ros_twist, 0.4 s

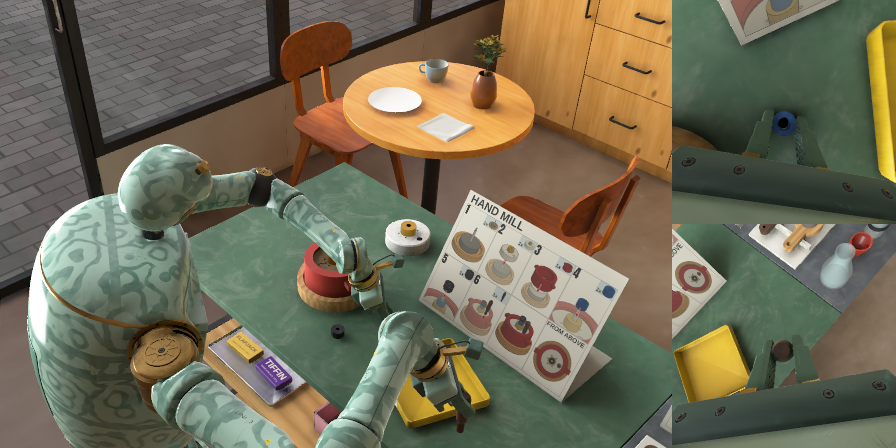R 579 -339 990, 54 -12 -83, -20 -98 1, 21. L 608 111 778, 42 -10 -90, -26 -97 -1, 26. Base. Camera 115 -1107 2034, 23 77 -60, 96 -29 0

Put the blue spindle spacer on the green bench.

right_twist: {linear: {x: 0.000, y: 0.000, z: 0.000}, angular: {x: 0.00, y: 0.00, z: 0.00}}
right_gripper: {position: 0.000}
left_twist: {linear: {x: -0.001, y: 0.000, z: -0.001}, angular: {x: 0.00, y: 0.00, z: 0.00}}
left_gripper: {position: 0.053}
cmd_vel: {linear: {x: 0.000, y: 0.000}, angular: {z: 0.000}}
